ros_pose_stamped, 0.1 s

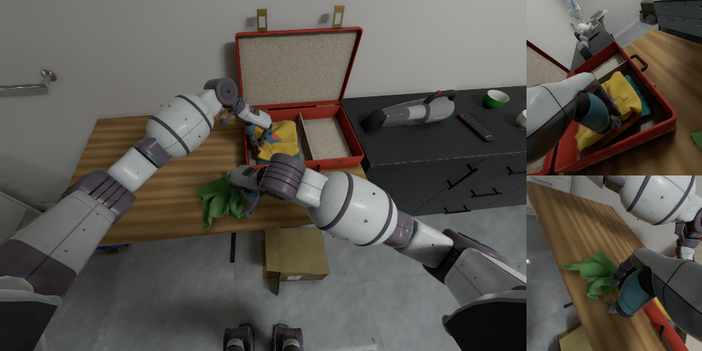R 442 51 109, -1 0 -100, 75 67 -1, 33, tips 21 31 153, 30 85 154, 5 85 154. L 711 17 74, 0 0 -100, -14 99 0, 0, tips 21 -45 154, 30 -64 155, 6 -64 155. Base. Head 0 56. Camera 111 0 728, 56 0 -83, 0 -100 0
right_pose: {position: {x: 0.4424, y: 0.0514, z: 0.1091}, orientation: {x: -0.409, y: -0.912, z: 0.003, w: 0.003}}
right_gripper: {position: 0.0333}
right_thumb: {thumb_x: 0.0213, thumb_y: 0.0310, thumb_z: 0.1529}
right_index: {index_x: 0.0297, index_y: 0.0846, index_z: 0.1543}
right_middle: {middle_x: 0.0055, middle_y: 0.0847, middle_z: 0.1542}
left_pose: {position: {x: 0.7106, y: 0.0170, z: 0.0738}, orientation: {x: 0.072, y: -0.997, z: -0.001, w: 0.001}}
left_gripper: {position: 0.0000}
left_thumb: {thumb_x: 0.0211, thumb_y: -0.0447, thumb_z: 0.1543}
left_index: {index_x: 0.0298, index_y: -0.0637, index_z: 0.1552}
left_middle: {middle_x: 0.0059, middle_y: -0.0635, middle_z: 0.1551}
base: {forward: 0.0000, left: 0.0000, turn_left: 0.000}
head: {pan: 0.001, tilt: 0.980}

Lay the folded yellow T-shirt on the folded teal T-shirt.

right_pose: {position: {x: 0.4423, y: 0.0515, z: 0.1089}, orientation: {x: -0.409, y: -0.912, z: 0.003, w: 0.003}}
right_thumb: {thumb_x: 0.0214, thumb_y: 0.0313, thumb_z: 0.1530}
right_index: {index_x: 0.0297, index_y: 0.0841, index_z: 0.1543}
right_middle: {middle_x: 0.0055, middle_y: 0.0841, middle_z: 0.1542}
left_pose: {position: {x: 0.7030, y: 0.0188, z: 0.0742}, orientation: {x: 0.071, y: -0.997, z: -0.001, w: 0.002}}
left_thumb: {thumb_x: 0.0224, thumb_y: -0.0597, thumb_z: 0.1496}
left_index: {index_x: 0.0292, index_y: -0.0553, index_z: 0.1523}
left_middle: {middle_x: 0.0063, middle_y: -0.0591, middle_z: 0.1533}
base: {forward: -0.0001, left: 0.0001, turn_left: 0.000}
